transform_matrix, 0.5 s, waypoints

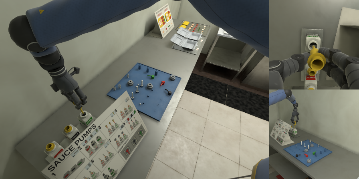R 909 -10 230, -7 0 -100, -100 -1 7, 13, tips 0 -18 176, 15 18 178, -15 18 178. Base. Camera 479 161 729, 35 -58 -74, -85 -52 1
matrix: 0.009 -0.998 -0.065 0.909 -1.000 -0.009 -0.002 -0.010 0.001 0.065 -0.998 0.230; gripper: 0.013; thumb: 0.000 -0.018 0.176; index: 0.015 0.018 0.178; middle: -0.015 0.018 0.178
base: 0.000 0.000 0.000

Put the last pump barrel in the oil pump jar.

matrix: 0.009 -0.998 -0.068 0.910 -1.000 -0.009 -0.006 -0.010 0.005 0.068 -0.998 0.175; gripper: 0.001; thumb: 0.000 -0.009 0.173; index: 0.015 0.011 0.176; middle: -0.015 0.011 0.176
